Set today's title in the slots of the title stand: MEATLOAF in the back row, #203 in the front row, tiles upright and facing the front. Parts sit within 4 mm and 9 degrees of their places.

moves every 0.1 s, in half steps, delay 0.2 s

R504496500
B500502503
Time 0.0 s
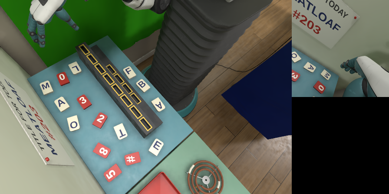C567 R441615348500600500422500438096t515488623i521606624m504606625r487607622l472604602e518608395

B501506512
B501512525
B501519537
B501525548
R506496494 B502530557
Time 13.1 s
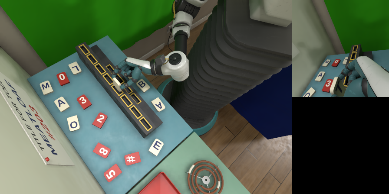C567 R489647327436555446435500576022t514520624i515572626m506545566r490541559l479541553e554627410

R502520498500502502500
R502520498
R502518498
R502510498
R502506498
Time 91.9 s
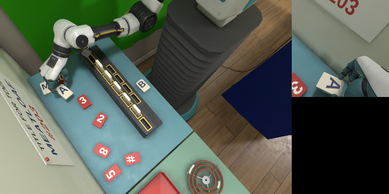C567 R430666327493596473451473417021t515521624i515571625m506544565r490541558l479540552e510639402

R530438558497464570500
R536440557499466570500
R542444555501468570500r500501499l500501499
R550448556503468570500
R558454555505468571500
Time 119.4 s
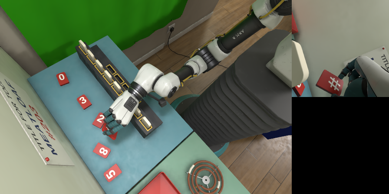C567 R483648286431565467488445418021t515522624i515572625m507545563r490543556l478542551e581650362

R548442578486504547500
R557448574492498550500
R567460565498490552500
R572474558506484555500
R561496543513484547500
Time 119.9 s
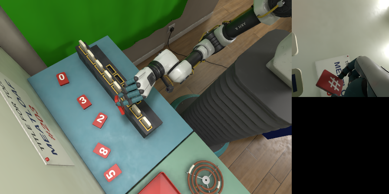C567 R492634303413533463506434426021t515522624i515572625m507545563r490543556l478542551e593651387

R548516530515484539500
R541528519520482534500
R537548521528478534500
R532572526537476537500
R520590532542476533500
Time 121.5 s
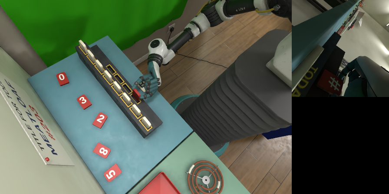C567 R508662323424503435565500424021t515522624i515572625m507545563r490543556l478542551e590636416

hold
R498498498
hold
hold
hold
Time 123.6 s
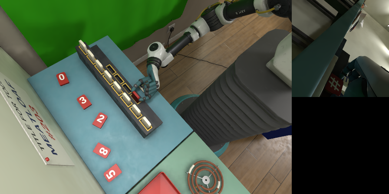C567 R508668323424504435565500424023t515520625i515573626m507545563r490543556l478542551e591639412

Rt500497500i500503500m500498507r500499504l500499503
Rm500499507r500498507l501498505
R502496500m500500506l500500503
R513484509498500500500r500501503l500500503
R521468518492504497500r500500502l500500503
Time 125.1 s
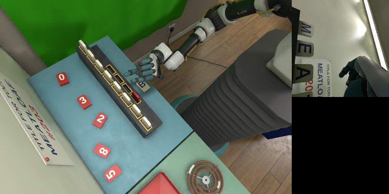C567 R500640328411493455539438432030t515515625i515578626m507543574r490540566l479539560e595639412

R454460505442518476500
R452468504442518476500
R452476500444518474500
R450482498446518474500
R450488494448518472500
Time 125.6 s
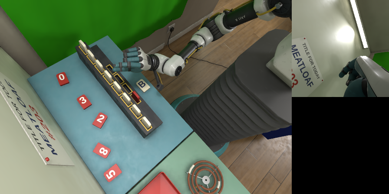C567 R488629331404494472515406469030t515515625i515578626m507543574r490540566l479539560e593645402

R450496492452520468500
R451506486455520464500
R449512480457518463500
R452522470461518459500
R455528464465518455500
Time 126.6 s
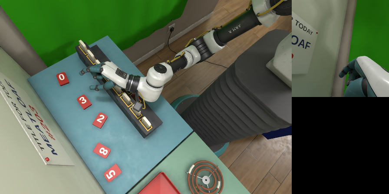C567 R462640320414550494453424546030t515515625i515578626m507543574r490540566l479539560e574647372

R505570436498500420500
R520572443504494420500
R532572452506490422500
R537566467507490430500
R538558479508492442500
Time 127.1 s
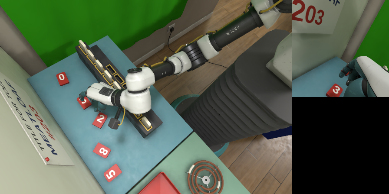C567 R464660305461592493418469548030t515515625i515578626m507543574r490540566l479539560e561639355

R531548488507494460500
R520536496504496478500
R510518499
R504504500500500498500
hold
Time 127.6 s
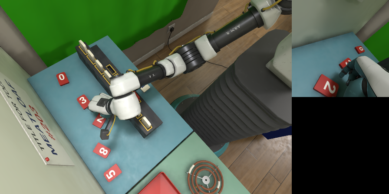C567 R472674301498600497410500543030t515515625i515578626m507543574r490540566l479539560e555633349

R502496500500500500500
hold
R504502500
R504514502
R506522502
R504520502
R502512500
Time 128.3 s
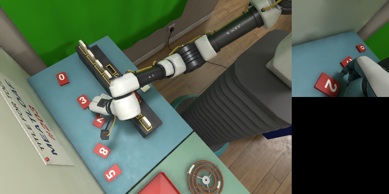C567 R472675301499600497410500543030t515515625i515578626m507543574r490540566l479539560e555633349

R502506500
hold
hold
hold
hold
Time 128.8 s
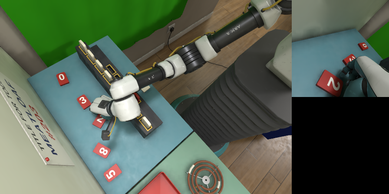C567 R472680302499600497410500543030t515515625i515578626m507543574r490540566l479539560e556633349

hold
R504496500
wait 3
Rt500505500i500495500
hold
Rt500505500i500495500
Rt500505500i500494500
hold
Rt500503499i500496499l500500499
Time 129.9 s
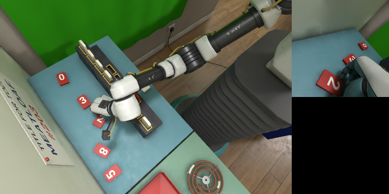C567 R473680302499600497410500543024t515519625i515574626m507543574r490540566l479539560e556633349

R504496500t500507498i501492498m500500498r500500498l500500498
Rt501512497i502488497m500500497r500500497l501500497
R500480502500500502500i501489498m500500497r500500497
R496454504500502506500t501512498i501489498m500500497r500500497l501501497
R483428515498504524500m500500497r500500497
R468412532496508548500m500500497r500500497l500500498
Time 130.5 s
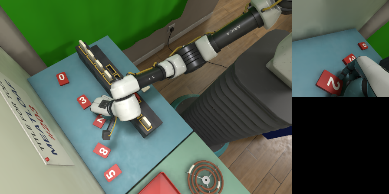C567 R473680302499600497410500543021t515521624i516571625m507543571r490540564l479539558e556634349

R458408555495512568500m500500497r500500497l500500498
R463410571498514576500
R476416584502512580500m500500497r500501497l500501498
R489420591508508581500
R505424595514502579500
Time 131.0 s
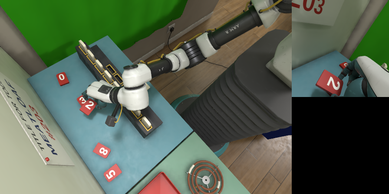C567 R464661309464593496418471549021t515521624i515571625m507543567r490540559l479540554e560639359

R519428592520498576500m500501498r499501499l500501499
R532432583527492572500
R539440569533488565500
R544448555538484557500m500501500r500501499l500501499
R547456542542482551500
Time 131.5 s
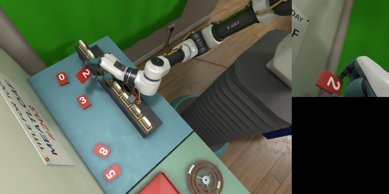C567 R463640334412547505459419542021t515521624i515571625m507544563r490542557l478541552e573645380

R550464530547478548500
R551472518551478542500
R550480508553476538500
R548490500554476534500
R549500494558476532500
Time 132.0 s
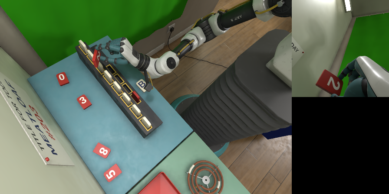C567 R473629343400509499491401509022t515521624i515571625m507545563r490543556l478542551e583644399

R549510488560476531500
R548518482560476529500
R544526479560476527500
R542536477562476525500
R540546479562476523500
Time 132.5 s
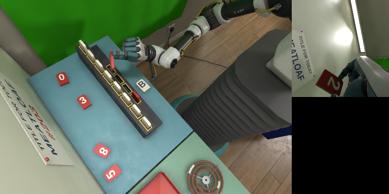C567 R485628342403487477521410462022t515521624i515571625m507545563r490543556l478542551e588637413

R537556483564478523500
R533562486564478523500
R527568490562478523500
R520574496562478523500
R514574499557480520500
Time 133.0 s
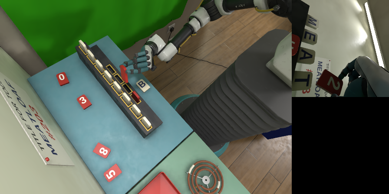C567 R496641336414489450549452427022t515521624i515571625m507545563r490543556l478542551e588631420

R506566500549484518500
R500552500535488513500
R496536498521492508500
R496520496512496505500
hold
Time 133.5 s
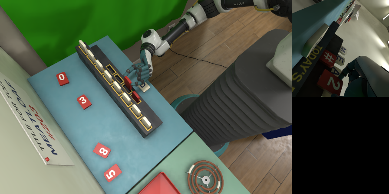C567 R499659335423501436564495423022t515521624i515571625m507545563r490543556l478542551e584629421

hold
hold
hold
R500498498
R500498496
hold
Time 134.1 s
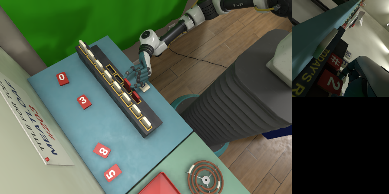C567 R499662335424503435565500424022t515521624i515571625m507545563r490543556l478542551e583630419

hold
hold
R500502500
R500506500502498498500
R500512500
R500518500
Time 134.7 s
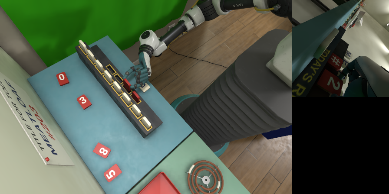C567 R498663335424503435565500424022t515521624i515571625m507545563r490543556l478542551e583631419

R502520498
R502518498
R502512498
R500506498
hold
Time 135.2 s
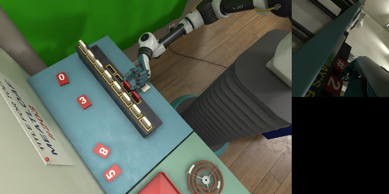C567 R498667335425504434566500425022t515521624i515571625m507545563r490543556l478542551e584634416

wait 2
Rt500506499i501494499
Rt501500500i500499500
Rt500498500i500502500
Rt500496500i500504500
hold
Ri500503500m500500501
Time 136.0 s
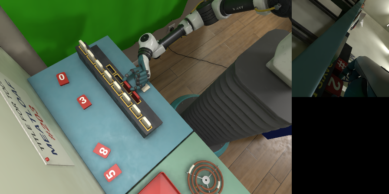C567 R498668335425504434566500425025t514519624i515573625m507545563r490543556l478542551e584634415

Rm500499505r500497503l500500503
Rm500498507r500498506l500499504
R508490503t501500500m500499507r500499505l501497506
R519478511498500500500m499500506r500500503l500499503
R514450505492506497500r500500502
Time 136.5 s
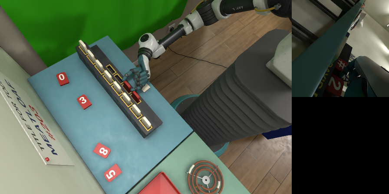C567 R498668335425504434566500425028t514517624i515577625m507544568r490540559l478542553e584634415

R491414481481514493500r500500502l500500502
R465388457471522486500m500500501r500500502
R444386448468526478500r500500502
R430394447468530468500r500500502
R420404448467534457500r500500502l501500501
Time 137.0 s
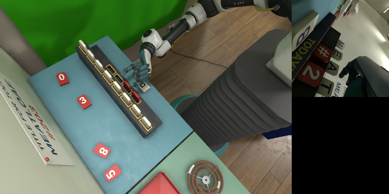C567 R496650332419501442557485420028t515517624i515577625m506543574r490540564l478540558e584629421

R417424454468534445500
R419448458471530438500l501499501
R427474462475526436500
R434492469480522440500
R448502474486518449500
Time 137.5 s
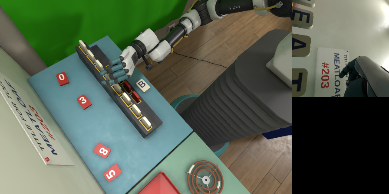C567 R476633322411526461520447418028t515517624i515577625m506543574r490540566l479539559e576633412

R465506481489512461500
R481504489494508475500
R492502495
hold
hold
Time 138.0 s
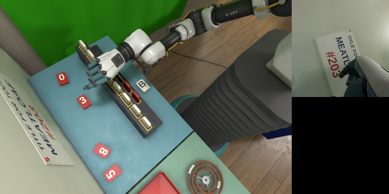C567 R466635317421551467491436423028t515517624i515577625m506543574r490540566l479539560e569637399

hold
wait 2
B500496500
B500489500
B500480500
B500472500
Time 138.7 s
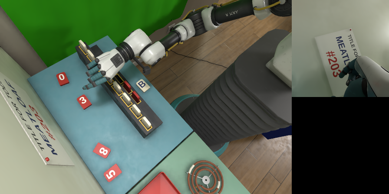C567 R466635317421552467490437423028t515517624i515577625m506543574r490540566l479539560e568637399

B499466500
B499460500
B500456500
B500453500
B499451500
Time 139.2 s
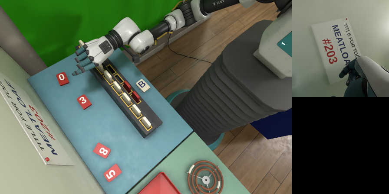C567 R455635329421552467490437423028t515517624i515577625m506543574r490540566l479539560e559637411

B499450500
B500452500
B500454500
B499458500
B499463500
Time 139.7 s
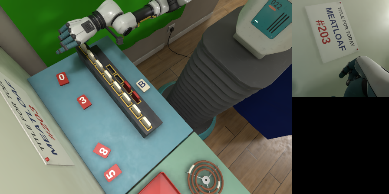C567 R439635349421552467490436423028t515517624i515577625m506543574r490540566l479539560e542637430

B500470500
B500476499
B500484499
hold
hold
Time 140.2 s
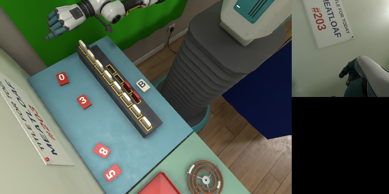C567 R426635363421552467490437423028t515517624i515577625m506543574r490540566l479539560e530637443

hold
hold
hold
hold
hold
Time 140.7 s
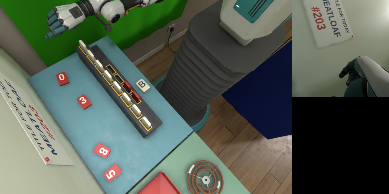C567 R426635363421551468490437423028t515517624i515577625m506543574r490540566l479539560e529637445

hold
hold
R492508493497504486500
R479522488492508467500
R467540481488514447500
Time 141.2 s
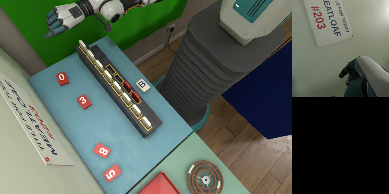C567 R426635364421552468490437423028t515517624i515577625m506543574r490540566l479539560e529637445

R466554477487518433500
R470562472485520427500
R476562468488518425500
R484562467488518425500
R493558465490518423500
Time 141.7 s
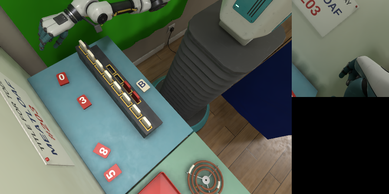C567 R419649359451581469449444434028t515517624i515577625m506543574r490540566l479539560e523638431

R503558464494518423500
R507554464495518427500
R512552471499514440500
R514550479499510456500
R513542487500504474500
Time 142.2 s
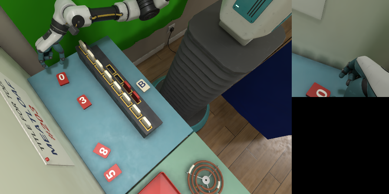C567 R420665350505594465416485448028t515517624i515577625m506543574r490540566l479539560e513633411

R508534495501502488500
R504516498
hold
R504496500500500500500
hold
